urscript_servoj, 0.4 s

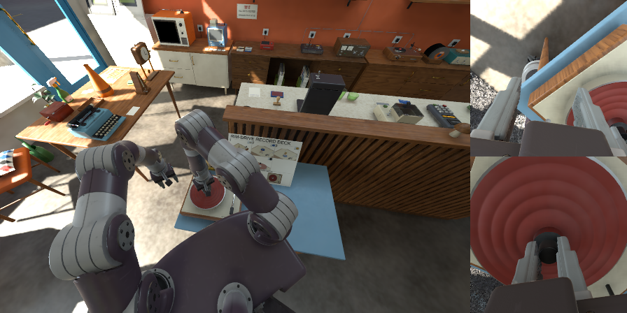R joints -19 57 4 113 0 6 15, 392 -77 129, 0 0 -100, 7 -100 0, 21. L joints -15 42 28 77 0 32 15, 492 76 190, 1 0 -100, 0 -100 0, 59. Torso joints 862. Base. Camera 7 -36 928, 51 -29 -81, -49 -87 0
servoj([-0.3253, 0.9878, 0.0749, 1.9796, -0.0017, 0.1018, 0.2544]) # right
rq_move(198) # right
servoj([-0.2569, 0.7328, 0.4935, 1.3448, -0.0046, 0.5625, 0.2591]) # left
rq_move(94) # left
set_torso([0.862])
set_base([0.000, 0.000, 0.0000])

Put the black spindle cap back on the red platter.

servoj([-0.3257, 1.0151, 0.0803, 1.9587, 0.0006, 0.0884, 0.2524]) # right
rq_move(255) # right
servoj([-0.2557, 0.7380, 0.4908, 1.3391, -0.0037, 0.5670, 0.2572]) # left
set_base([0.000, 0.000, 0.0001])
